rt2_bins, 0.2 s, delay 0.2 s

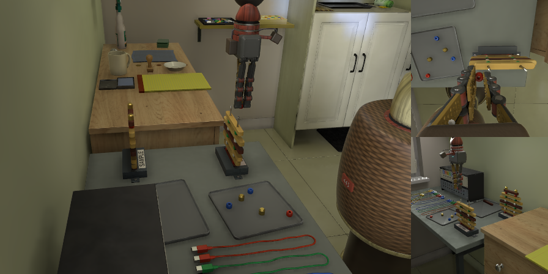R 500 -113 1022, 0 1 -100, 9 -100 -1, 12. Base. Camera 735 781 1384, -14 -88 -46, -99 14 3

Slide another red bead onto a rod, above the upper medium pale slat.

0 128 126 125 128 128 128 255 128 128 128
